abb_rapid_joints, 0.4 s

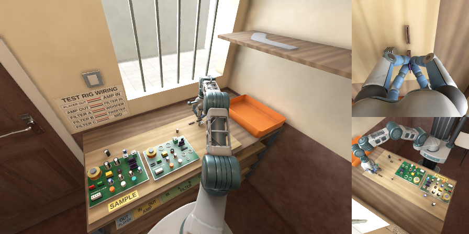R joints 49 -19 54 53 -4 73 21, 622 -380 59, 2 1 -100, 67 -74 0, 11, tips 0 -15 157, 13 0 157, 0 15 156, -16 0 157. Torso joints 573. Base. Camera 15 124 713, 67 -35 -65, -46 -89 0
MoveAbsJ [49.2,-18.9,54.0,52.9,-3.6,72.6,20.9], vmax, fine, tool0;
g_MoveTo 11.0;
Set_thumb [0.0,-15.3,156.6];
Set_index [12.5,0.0,156.6];
Set_middle [0.0,14.7,156.4];
Set_ring [-16.4,0.0,156.7];
Set_torso [572.8];
Set_base [0.0,0.0,0.0];

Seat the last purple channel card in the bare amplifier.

MoveAbsJ [48.8,-18.4,54.9,52.0,-3.6,72.6,20.8], vmax, fine, tool0;
g_MoveTo 0.0;
Set_thumb [0.0,-7.7,152.9];
Set_index [5.3,2.0,152.6];
Set_middle [-1.0,5.3,151.7];
Set_ring [-6.3,2.0,151.7];
